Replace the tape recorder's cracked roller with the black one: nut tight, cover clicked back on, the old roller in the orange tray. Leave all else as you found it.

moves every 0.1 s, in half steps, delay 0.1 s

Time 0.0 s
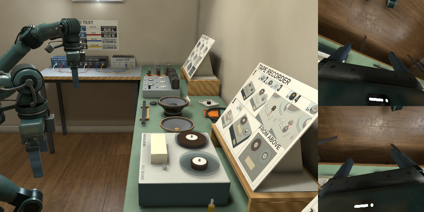C521 R429597390500600500469500595110e365556354 L418576500500600500470500595110e359535545

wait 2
R500502500503500499500
R502504501505502498500
R502506501510504498500
R504506502514504497500e493518491
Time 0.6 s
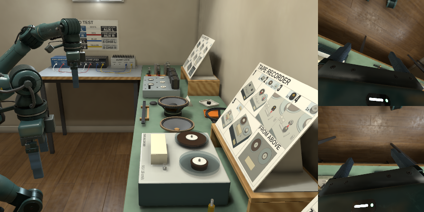C521 R429598390501600504471496596110e364559353 L418576500500600500470500595110e359535545

R506508502517504496500
R508510508519506495500e493530486
R510512511524506495500e496538485
R512512518527504494500e497546486
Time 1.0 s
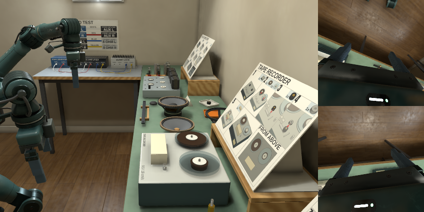C521 R430600392505598519474483595110e363566350 L418576500500600500470500595110e359535545

R514514523529504493500e501552487
R517512531531504494500
R516512538532504496500
R516512544530506500500e518556499
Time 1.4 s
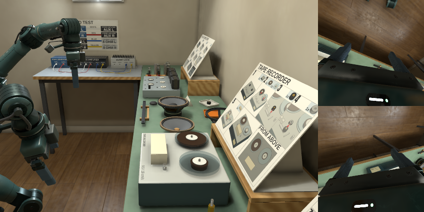C521 R434603399510591541476462589110e364578347 L418576500500600500470500595110e359535545

R514508549527506503500e525550507
R511508550523506508500e527550509
R506508551519508512500e531542513 Le500498500
R502510551512510518500e535534515
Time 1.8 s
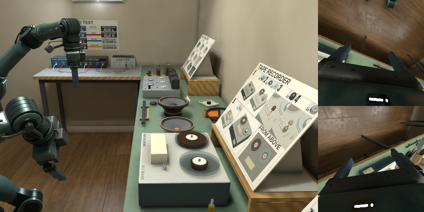C521 R436605410508582556483445582110e370589349 L418576500500600500470500595110e359535545

R498510549506512522500e538524518
R495510548500512524500e539516521
R491508546493514525500e537508520
R489506545490514524500e538498523
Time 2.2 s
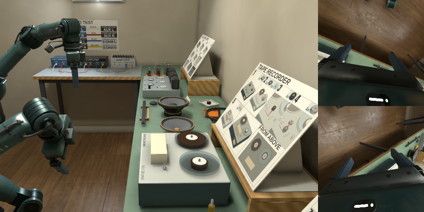C521 R435607421498583556501444583110e378593354 L418576500500600500470500595110e359535545

R490502544488514523500e539496526
R492500540484514522500e542492529
R490496537481516518500e538484527
R489492535479516513500e535476526
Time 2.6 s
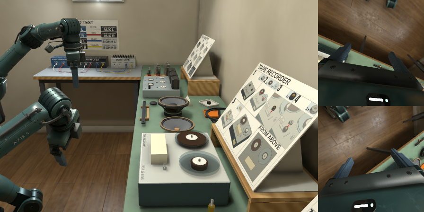C521 R433607430490588547519455587110e387591360 L418576500500600500470500595110e359535545

R491490531478516510500e532470527 Le500500500
R493490525476518509500e528466527 Le499500502
R494488519475518507500e524462526
R494486515475518502500e520462524
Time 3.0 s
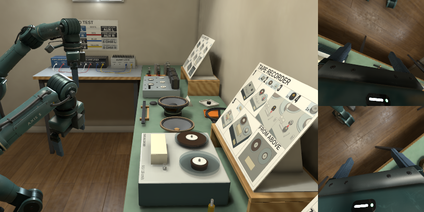C521 R432604435489594531534474590110e394583366 L418576500500600500470500595110e359535545

R495484511476518500500e517462522
R497484507477518497500e513462521
R498484504480520496500e508464517
R497486501482518497500e506466516
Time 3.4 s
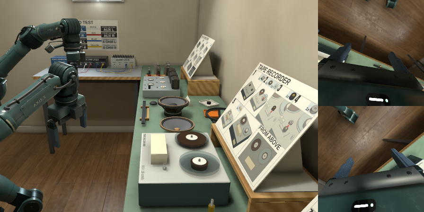C521 R431601437494599515547489588110e397575370 L418576500500600500470500595110e359535545

R499486497482516497500e504468515
R502486496485514496500e502472512
R502488496487514494500e501476509
R499490497491510496500e499480506
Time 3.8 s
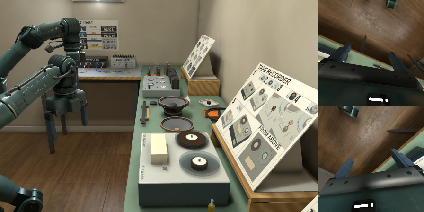C521 R431598436498600504557498582110e397568373 L418576500500600500470500595110e359535545

R499492497493508497500e498486504
Re500492504
R500498500498502499500
hold
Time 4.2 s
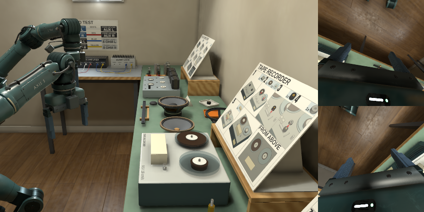C521 R431597436500600500560500580110e397566373 L418576500500600500470500595110e359535545

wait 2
B501501498
B506504490
B513507480
B519511469
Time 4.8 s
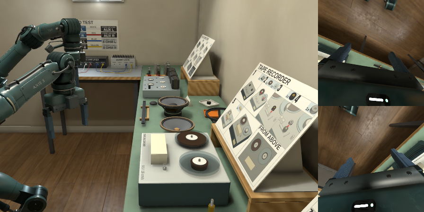C521 R431596435500600500562500579110e396566373 L420576499500600500472500596110e363535546

B525514460
B531517451
B536520443
B540522436
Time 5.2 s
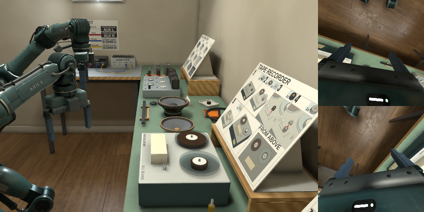C521 R435597429500600500572500570110e391566372 L433576494500600500485500599110e384535548

B543523430
B546524426
B548525424
B549526423
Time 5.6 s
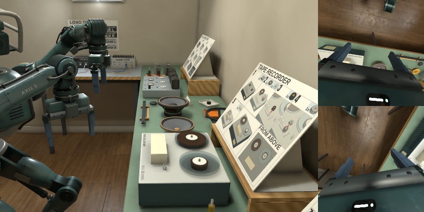C521 R439597418500600500585500552110e384566372 L451576482500600500507500600110e416535545

B549525422
B548525424
B545524427
B542522432
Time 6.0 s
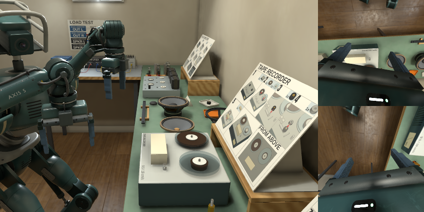C521 R441597405500600500595500531110e376566374 L467576465500600500530500595110e448535534

B539521438
B534519445
R500500500 B529516453
B523513462
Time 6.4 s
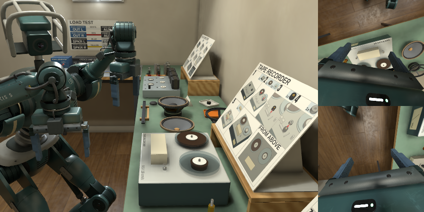C521 R440597395500600500599500513110e371566376 L477576449500600500547500588110e469535521

B517510472
B511506482
B505503492
hold
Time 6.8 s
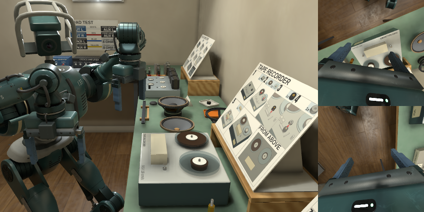C521 R439597391500600500600500505110e369566377 L480576442500600500554500584110e477535516

hold
hold
hold
R521498518500500500475 L513504521500500500460
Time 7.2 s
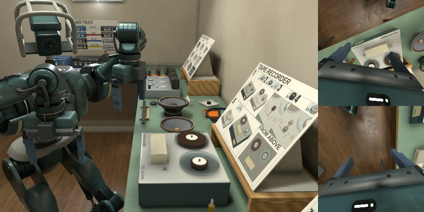C521 R439597391500600500600500505110e369566377 L480576442500600500554500584110e476535516

R543494536 L527508544500500500460
R566490554 L542510568500500500460
R576490565 L550512580500500500465
R583492570 L552514588e530504587
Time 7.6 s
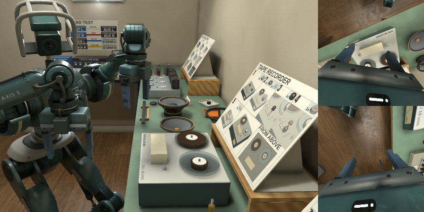C521 R450595400500600500600500505085e384562380 L487578453501600500554500584081e484535530

R585494571e588474538 L553514588e525506585
R585498571e587476546 L553514588e523512584
R586502569 L553514588e520516580
R584508569 L553514588e514520578
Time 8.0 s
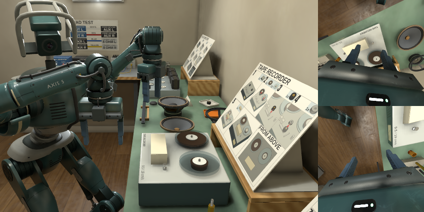C521 R469594415500600500600500505085e404557390 L499581472501600500554500584060e489538549

R584510569 L552514586e511524575
R583512570 L552514588e509526571
R580516567 L553512588e503526569
R573518562 L552512586e501528564
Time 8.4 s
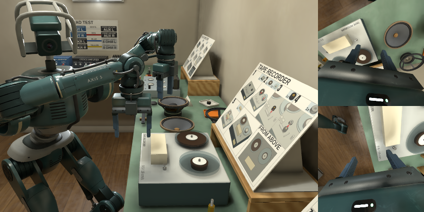C521 R488597431499600500600501505085e422557404 L511584492501600500554500584060e491543565

R562514553501502498500 L548512580e500528556
R543510536 L539510562e500522541
R528508521500500500500 L526508542e498514525
R517504512 L513504521
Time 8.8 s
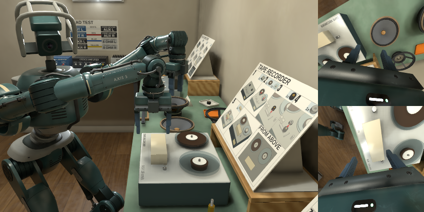C521 R500600441500600500600500504085e431559416 L521586507500600500554500584060e491548575

R508502506 L504500506500500500500
R504500502
R502500501
L500500500
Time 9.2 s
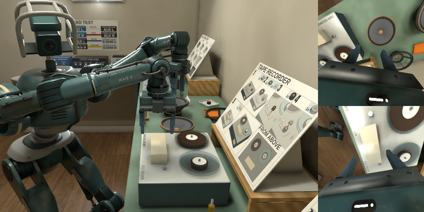C521 R502600442500600500600500504085e432560418 L522586509500600500554500584060e491549575

hold
hold
R501522503
R504544506500500500483
R506560507
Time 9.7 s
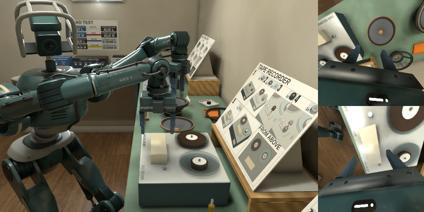C521 R502603442500600500600500504085e432562417 L522586509500600500554500584060e491549575

R506564507
R503556503
R500540500
R500522500
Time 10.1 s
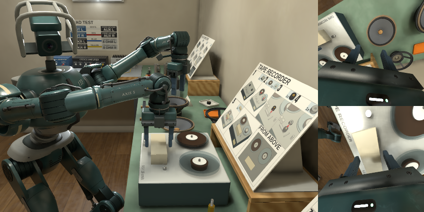C521 R503616443500600500600500504068e433568415 L522586509500600500554500584060e491549575

hold
hold
R500500500501500498460
R500500500501500498460
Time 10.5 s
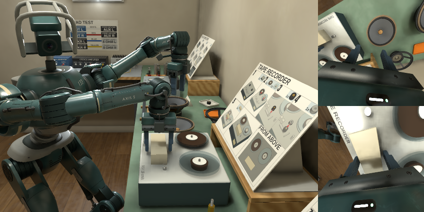C521 R503618443500600500600500504068e433569414 L522586509500600500554500584060e491549575

R500498500500500500460
R500498500499500502460
R500498500500500500490
R500498500500500500490
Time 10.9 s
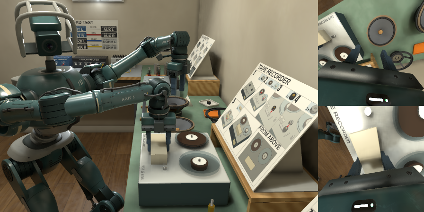C521 R503618443500600500600500504051e433569414 L522586509500600500554500584060e491549575

R500498500500500500490
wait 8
R500492500
R500488500
R500482500e499482506
R500476500e498482506
R499482502
R500486500
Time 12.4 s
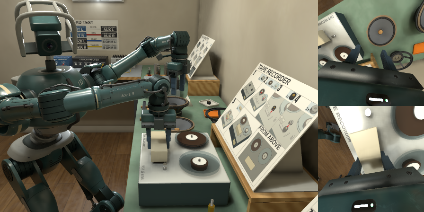C521 R503614443501600500600499504051e433566415 L522586509501600500554500584060e491549576

R500490500
hold
hold
hold
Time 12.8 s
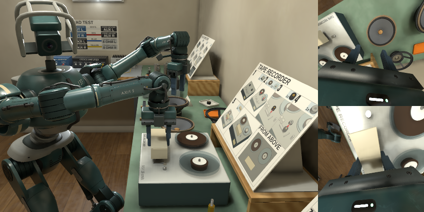C521 R503613443500600500600500504051e433565415 L522586509500600500554500584060e491549575

L500500500
hold
R500502500
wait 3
R498476499
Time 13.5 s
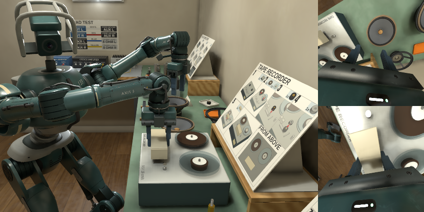C521 R503613443500600500600500504051e433566415 L522586509500600500554500584060e491549575

R498454499
R492442499
R483442495 L500500496
R464456487 L493504475500502500500
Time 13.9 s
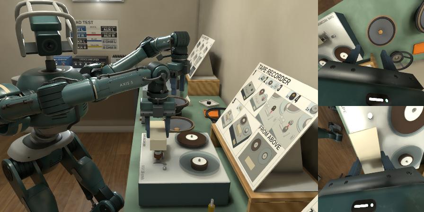C521 R501602443500600500600500504051e431561416 L522586508500600500554500584060e491549575

R445472481 L487510449500504500500
R424482474e445480435 L479516421502508501500
R411486468499500502500e434482430 L476518405500508500500
R406488466e431488433 L474518398500508500500
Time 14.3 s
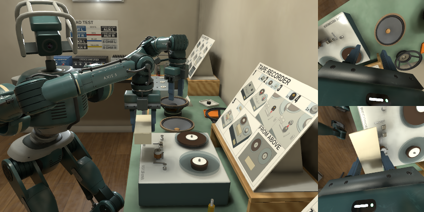C521 R485597438501600500600499504051e420557403 L518590493500600501558499582060e493546563

R405490468 L475520396499510502500
R405490468 L473520395497510501500e504494410
R405488468 L474520398498508499500e497496410
R405488468 L474520399500508500500e495504406
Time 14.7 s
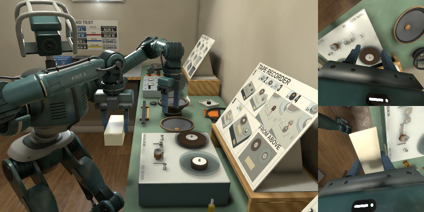C521 R464594431501600500600499504051e403556390 L512594470500600500563500578060e494545543

R407488469 L474526398500510500500e491512405
R405488468 L476532398498510499500
R405488468 L476536405498508499500
R409488469 L479538417500508500500
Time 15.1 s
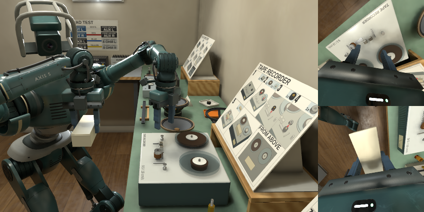C521 R443592424501600500600499504051e384558382 L506601448499600500568500573060e491549521

R415490470 L482534429498506499500
R434492476 L488526451498504499500
R454494485 L493516471
R476496494 L496510483
